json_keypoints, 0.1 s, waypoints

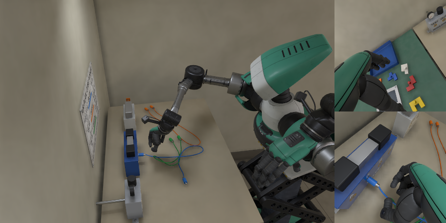R 608 -123 81, 30 22 -93, 8 -98 -21, 12, tips 18 28 106, 18 66 108, 6 44 74, -10 41 65, -21 40 59. L 357 402 377, 0 0 -100, -100 0 0, 96, tips 15 12 123, 21 -106 124, 4 -106 125, -13 -107 122, -28 -104 102. Base. Camera 752 881 939, -18 -82 -54, -97 23 -3
{"right": {"points": [571.9, -149.3, 192.7, 607.1, -107.3, 84.7, 609.6, -138.6, 78.2], "thumb": [17.7, 28.0, 106.3], "index": [17.5, 66.2, 107.9], "middle": [6.4, 43.8, 74.0], "ring": [-10.2, 40.9, 65.1], "little": [-21.4, 39.8, 58.7]}, "left": {"points": [356.8, 401.7, 497.4, 298.7, 401.7, 377.4, 414.7, 401.6, 377.3], "thumb": [15.0, 12.0, 123.1], "index": [21.1, -105.7, 124.2], "middle": [4.0, -106.2, 125.3], "ring": [-12.6, -106.9, 121.5], "little": [-28.2, -104.4, 102.2]}, "base": [0.0, 0.0, 0.000]}

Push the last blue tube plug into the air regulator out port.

{"right": {"points": [560.6, -140.6, 199.7, 589.7, -95.3, 91.2, 597.4, -125.8, 85.3], "thumb": [17.8, 27.7, 106.3], "index": [17.5, 66.3, 107.9], "middle": [6.4, 43.9, 73.5], "ring": [-10.2, 39.9, 65.8], "little": [-21.5, 38.8, 59.4]}, "left": {"points": [356.6, 401.6, 497.1, 298.6, 401.6, 377.1, 414.6, 401.5, 377.1]}, "base": [-0.4, -0.4, 0.000]}
